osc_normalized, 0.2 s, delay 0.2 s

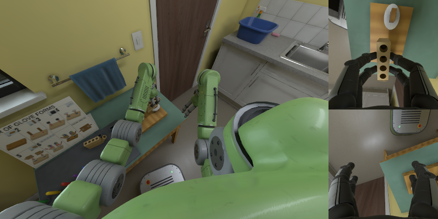R 381 -343 218, 0 0 -100, 0 100 0, 126, tips 18 -74 147, 18 74 147, -18 74 147, -18 -74 147. L 552 -108 197, -1 1 -100, 92 40 0, 21, tips 19 18 146, 18 -18 146, -18 -18 146, -18 19 146. Base. Camera 99 -27 803, 51 -19 -84, -36 -93 0

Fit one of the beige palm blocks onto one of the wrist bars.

[0.000, 0.000, 0.000, 0.000, 0.000, 0.000, -1.00, 0.000, 0.000, 0.000, 0.000, 0.000, 0.000, 0.000, 0.000, 0.000, 0.000, 0.000, 0.000, 0.012, -0.049, -0.009, -0.003, -0.009, -0.023, 0.91, 0.000, 0.000, 0.000, 0.000, 0.000, 0.000, 0.000, 0.000, 0.000, 0.000, 0.000, 0.000, 0.000, 0.000, 0.000]
